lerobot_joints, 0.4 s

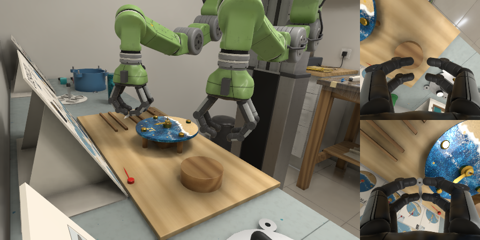R joints -24 23 38 44 132 131 23, 575 20 98, 1 0 -100, -68 73 0, 10, tips 19 -13 131, 18 13 131, -18 10 131, -18 -8 131. L joints 17 -17 85 40 52 -138 -22, 489 320 128, 0 0 -100, -53 85 0, 23, tips 18 20 130, 18 -19 130, -18 -19 131, -18 19 131. Torso joints 725. Base. Camera 851 661 340, -54 -76 -35, -83 56 6
{"right_j1.pos": -23.8, "right_j2.pos": 23.4, "right_j3.pos": 37.6, "right_j4.pos": 44.0, "right_j5.pos": 132.1, "right_j6.pos": 131.3, "right_j7.pos": 23.1, "right_grip.pos": 8, "right_thumb_x.pos": 18.5, "right_thumb_y.pos": -13.0, "right_thumb_z.pos": 130.6, "right_index_x.pos": 18.4, "right_index_y.pos": 13.1, "right_index_z.pos": 130.6, "right_middle_x.pos": -18.4, "right_middle_y.pos": 10.3, "right_middle_z.pos": 130.9, "right_ring_x.pos": -18.4, "right_ring_y.pos": -8.5, "right_ring_z.pos": 131.2, "left_j1.pos": 16.6, "left_j2.pos": -16.6, "left_j3.pos": 84.9, "left_j4.pos": 39.5, "left_j5.pos": 52.1, "left_j6.pos": -137.6, "left_j7.pos": -22.4, "left_grip.pos": 18, "left_thumb_x.pos": 18.5, "left_thumb_y.pos": 19.7, "left_thumb_z.pos": 130.1, "left_index_x.pos": 18.4, "left_index_y.pos": -19.3, "left_index_z.pos": 130.5, "left_middle_x.pos": -18.4, "left_middle_y.pos": -19.1, "left_middle_z.pos": 130.7, "left_ring_x.pos": -18.4, "left_ring_y.pos": 18.7, "left_ring_z.pos": 131.0, "t1.pos": 724.9, "forward.pos": 0.0, "left.pos": 0.0, "turn_left.pos": 0.0}

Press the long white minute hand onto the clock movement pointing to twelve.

{"right_j1.pos": -30.3, "right_j2.pos": 19.4, "right_j3.pos": 37.2, "right_j4.pos": 52.5, "right_j5.pos": 126.3, "right_j6.pos": 139.8, "right_j7.pos": 57.3, "right_grip.pos": 0, "right_thumb_x.pos": 18.5, "right_thumb_y.pos": -7.2, "right_thumb_z.pos": 127.2, "right_index_x.pos": 18.4, "right_index_y.pos": 4.1, "right_index_z.pos": 125.6, "right_middle_x.pos": -18.4, "right_middle_y.pos": 1.3, "right_middle_z.pos": 126.3, "right_ring_x.pos": -18.4, "right_ring_y.pos": -0.2, "right_ring_z.pos": 126.1, "left_j1.pos": 16.5, "left_j2.pos": -16.6, "left_j3.pos": 84.9, "left_j4.pos": 39.6, "left_j5.pos": 52.0, "left_j6.pos": -137.6, "left_j7.pos": -22.4, "left_grip.pos": 18, "left_thumb_x.pos": 18.5, "left_thumb_y.pos": 19.6, "left_thumb_z.pos": 130.1, "left_index_x.pos": 18.4, "left_index_y.pos": -19.4, "left_index_z.pos": 130.4, "left_middle_x.pos": -18.4, "left_middle_y.pos": -19.7, "left_middle_z.pos": 130.7, "left_ring_x.pos": -18.4, "left_ring_y.pos": 18.8, "left_ring_z.pos": 130.9, "t1.pos": 724.9, "forward.pos": -0.1, "left.pos": 0.0, "turn_left.pos": 0.0}
